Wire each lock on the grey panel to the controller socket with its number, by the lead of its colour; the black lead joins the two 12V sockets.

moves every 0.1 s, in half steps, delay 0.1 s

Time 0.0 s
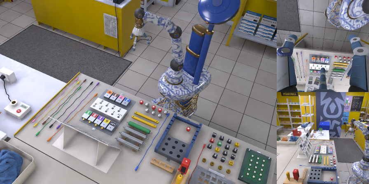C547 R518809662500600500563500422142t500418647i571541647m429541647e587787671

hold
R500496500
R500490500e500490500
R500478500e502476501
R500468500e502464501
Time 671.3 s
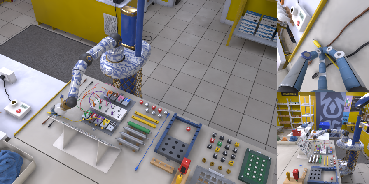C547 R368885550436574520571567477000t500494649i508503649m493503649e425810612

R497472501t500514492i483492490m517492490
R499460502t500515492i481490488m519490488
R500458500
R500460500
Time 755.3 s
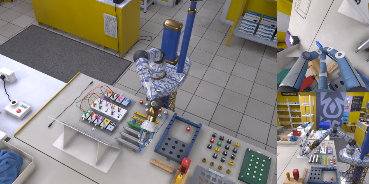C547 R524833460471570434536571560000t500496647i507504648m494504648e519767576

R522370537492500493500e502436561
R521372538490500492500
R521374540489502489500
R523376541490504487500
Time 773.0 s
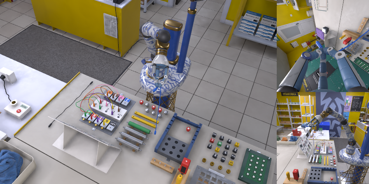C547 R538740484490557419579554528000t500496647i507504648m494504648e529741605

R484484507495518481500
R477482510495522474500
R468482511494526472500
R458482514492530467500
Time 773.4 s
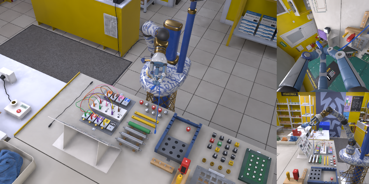C547 R535736485488556418590542515000t500496647i507504648m494504648e530741607

R450482517489534463500
R438484521487538461500
R429484522487540463500e494494526
R420486524486540464500e492496525
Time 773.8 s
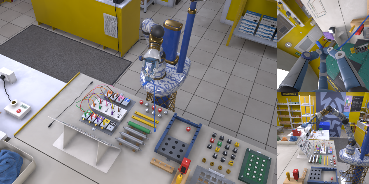C547 R525733488483554418598520493000t500496647i507504648m494504648e530739611

R411488525484542464500
R400490530482544463500
R396490535482546463500
R392492539480548462500
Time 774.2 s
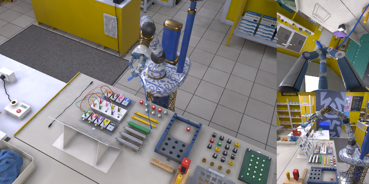C547 R504730495470550419591488459000t500496647i507504648m494505648e529738617

R395492543480546464500
R396492545479544466500
R395494549481544467500
R397494554480544469500e489502513
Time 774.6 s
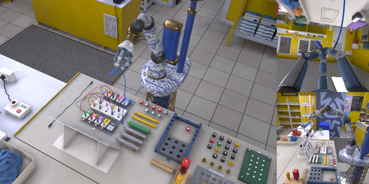C547 R484729503459549423570463439000t500496647i507504648m494505648e529737620

R400496558479544470500
R401498562477544470500
R404500564477542472500
R405500566478542474500
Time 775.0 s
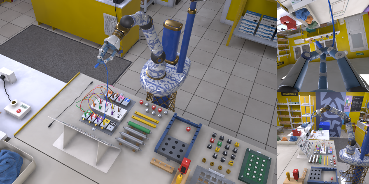C547 R460728516446548431534437430000t500496647i507504648m494505648e526738624

R406498571477542476500
R411500575475542475500
R415500581473542475500
R422502585473542476500
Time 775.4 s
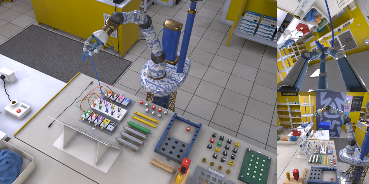C547 R443728529437548439505424435000t500496647i507504648m494505648e525738625

R427504587473542476500e492502520
R428508590472544478500
R426510591472542478500
R428512590471542480500
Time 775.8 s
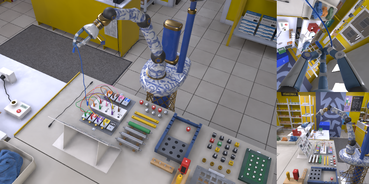C547 R425730550427549452470414459000t500496647i507504648m494505648e523739630

R430514591471542482500
R437516596472540483500
R444518600474540483500
R454520600477538487500
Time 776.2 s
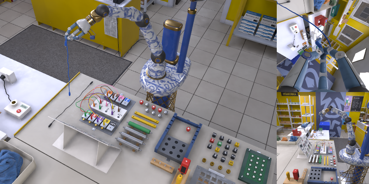C547 R411733570422550463450414488000t500496647i507504648m494505648e521739633

R467520596479534488500
R476520589481530488500
R479520582483528489500
R482518573484528492500
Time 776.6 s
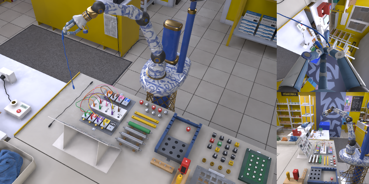C547 R404737588419552473443418511000t500496647i507504648m494505648e522739636

R486518563484526492500e502500516
R488518553484522492500
R487518544486518492500
R491514535490516494500
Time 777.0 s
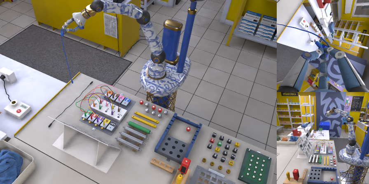C547 R401741603419555482442426533000t500496647i507504648m494505649e523739639

R496512526491514496500
R499510519493510497500
R500506511494506498500
R500504504
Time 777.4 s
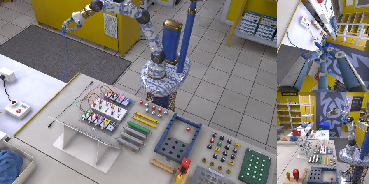C547 R400744608419557486443430543000t500496647i507504648m494505649e523738640

hold
hold
hold
hold
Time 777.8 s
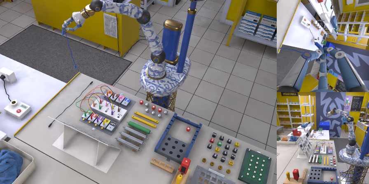C547 R400744609419557486443430544000t500496647i507504648m494505649e523738640

hold
hold
hold
hold
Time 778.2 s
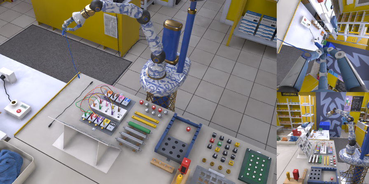C547 R400744608419557486443430544000t500496647i507504648m494505649e523738640

hold
hold
hold
hold
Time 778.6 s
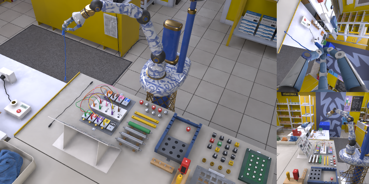C547 R400744608419557486443430544000t500496647i507504648m494505649e523738640

hold
hold
hold
hold
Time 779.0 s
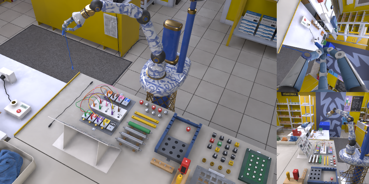C547 R400744608419557486443430544000t500496647i507504648m494505649e523738640

hold
hold
hold
hold
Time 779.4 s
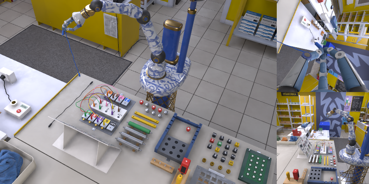C547 R400744608419557486443430544000t500496647i507504648m494505649e523738640

hold
hold
hold
hold
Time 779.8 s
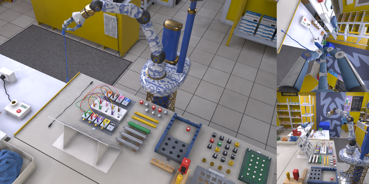C547 R400744608419557486443430544000t500496647i507504648m494505649e523738640

hold
hold
hold
hold
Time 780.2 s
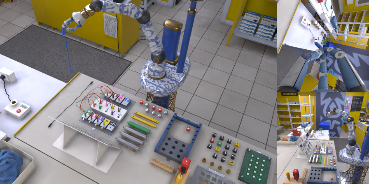C547 R400744608419557486443430544000t500496647i507504648m494505649e523738640

hold
hold
hold
hold
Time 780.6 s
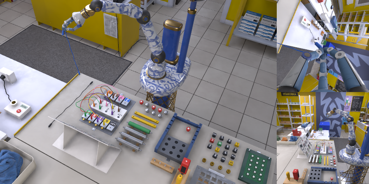C547 R400744608419557486443430544000t500496647i507504648m494505649e523738640

hold
hold
hold
hold
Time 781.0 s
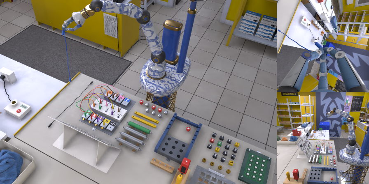C547 R400744608419557486443430544000t500496647i507504648m494505649e523738640

hold
hold
hold
hold
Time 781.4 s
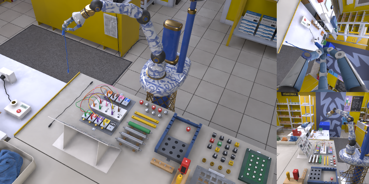C547 R400744608419557486443430544000t500496647i507504648m494505649e523738640

hold
hold
hold
hold
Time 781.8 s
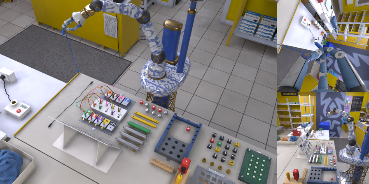C547 R400744608419557486443430544000t500496647i507504648m494505649e523738640

hold
hold
hold
hold
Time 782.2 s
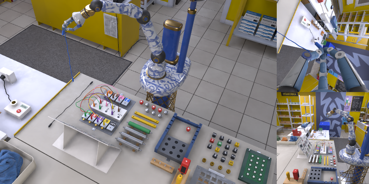C547 R400744608419557486443430544000t500496647i507504648m494505649e523738640

hold
hold
hold
hold
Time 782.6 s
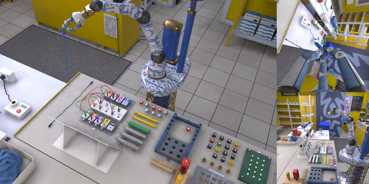C547 R400744608419557486443430544000t500496647i507504648m494505649e523738640

hold
hold
hold
hold
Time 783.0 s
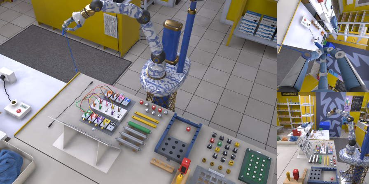C547 R400744608419557486443430544000t500496647i507504648m494505649e523738640

hold
hold
hold
hold
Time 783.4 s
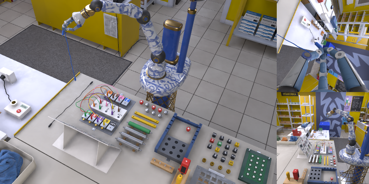C547 R400744608419557486443430544000t500496647i507504648m494505649e523738640

hold
hold
hold
hold
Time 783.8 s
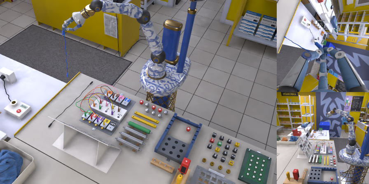C547 R400744608419557486443430544000t500496647i507504648m494505649e523738640

hold
hold
hold
hold
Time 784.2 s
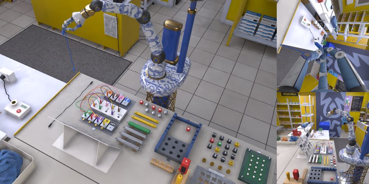C547 R400744608419557486443430544000t500496647i507504648m494505649e523738640

hold
hold
hold
hold
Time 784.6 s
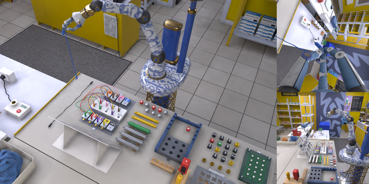C547 R400744608419557486443430544000t500496647i507504648m494505649e523738640

hold
hold
hold
hold
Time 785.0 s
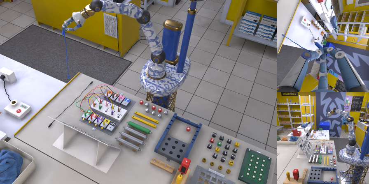C547 R400744608419557486443430544000t500496647i507504648m494505649e523738640

hold
hold
hold
hold
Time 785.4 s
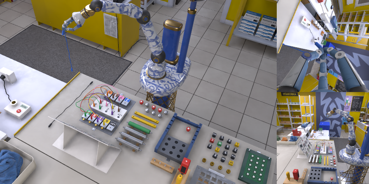C547 R400744608419557486443430544000t500496647i507504648m494505649e523738640

hold
hold
hold
hold
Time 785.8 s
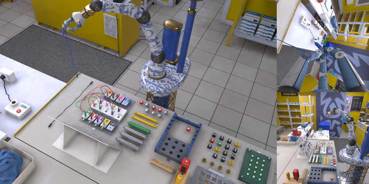C547 R400744608419557486443430544000t500496647i507504648m494505649e523738640

hold
hold
hold
hold
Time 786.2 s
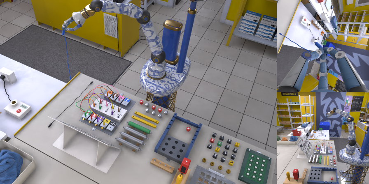C547 R400744608419557486443430544000t500496647i507504648m494505649e523738640

hold
hold
hold
hold
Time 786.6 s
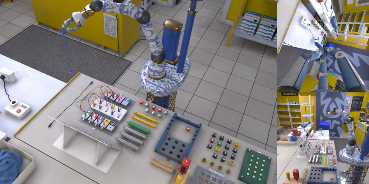C547 R400744608419557486443430544000t500496647i507504648m494505649e523738640

hold
hold
hold
hold
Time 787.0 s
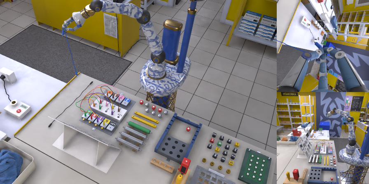C547 R400744608419557486443430544000t500496647i507504648m494505649e523738640

hold
hold
hold
hold
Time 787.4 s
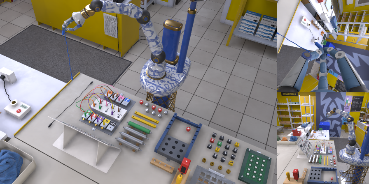C547 R400744608419557486443430544000t500496647i507504648m494505649e523738640

hold
hold
hold
hold
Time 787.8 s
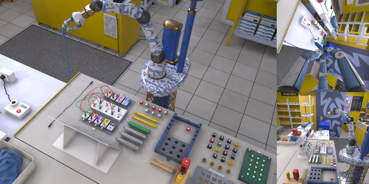C547 R400744608419557486443430544000t500496647i507504648m494505649e523738640

hold
hold
hold
hold
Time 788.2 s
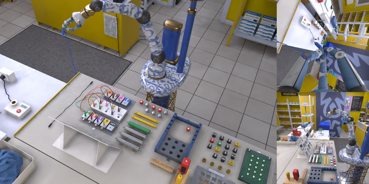C547 R400744608419557486443430544000t500496647i507504648m494505649e523738640

hold
hold
hold
hold
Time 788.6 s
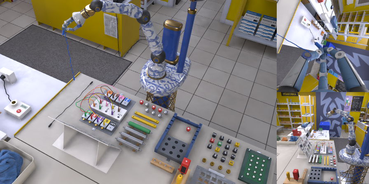C547 R400744608419557486443430544000t500496647i507504648m494505649e523738640

hold
hold
hold
hold
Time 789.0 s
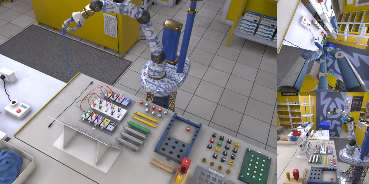C547 R400744608419557486443430544000t500496647i507504648m494505649e523738640

hold
hold
hold
hold
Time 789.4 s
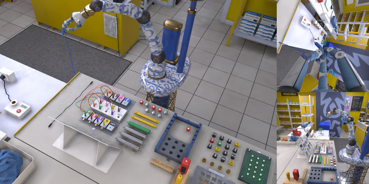C547 R400744608419557486443430544000t500496647i507504648m494505649e523738640

hold
hold
hold
hold
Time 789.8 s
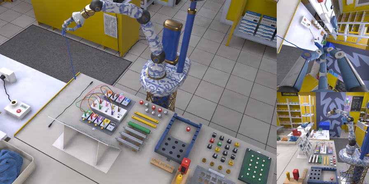C547 R400744608419557486443430544000t500496647i507504648m494505649e523738640

hold
hold
hold
hold
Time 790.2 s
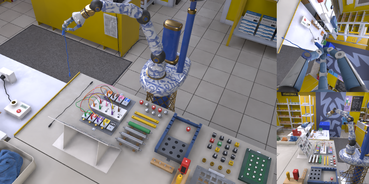C547 R400744608419557486443430544000t500496647i507504648m494505649e523738640

hold
hold
hold
hold
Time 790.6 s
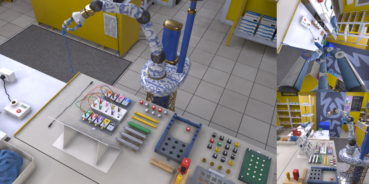C547 R400744608419557486443430544000t500496647i507504648m494505649e523738640

hold
hold
hold
hold
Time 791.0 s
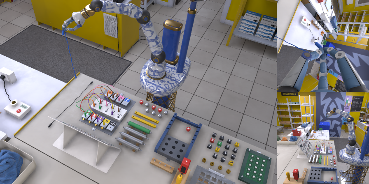C547 R400744608419557486443430544000t500496647i507504648m494505649e523738640

hold
hold
hold
hold
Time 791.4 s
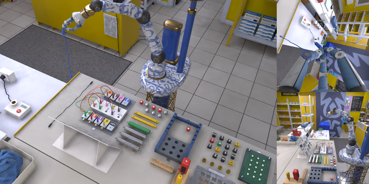C547 R400744608419557486443430544000t500496647i507504648m494505649e523738640

hold
hold
hold
hold
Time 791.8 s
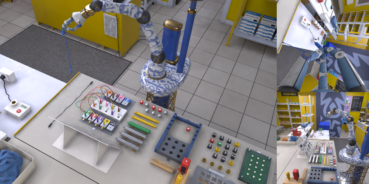C547 R400744608419557486443430544000t500496647i507504648m494505649e523738640

hold
hold
hold
hold
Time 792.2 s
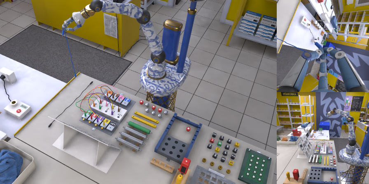C547 R400744608419557486443430544000t500496647i507504648m494505649e523738640

hold
hold
hold
hold
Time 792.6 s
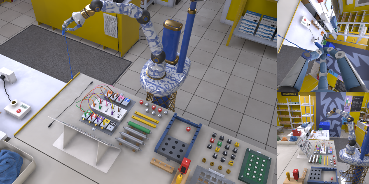C547 R400744608419557486443430544000t500496647i507504648m494505648e523738640

hold
hold
hold
hold
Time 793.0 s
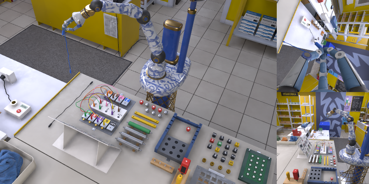C547 R400744608419557486443430544000t500496647i507504648m494505648e523738640

hold
hold
hold
hold
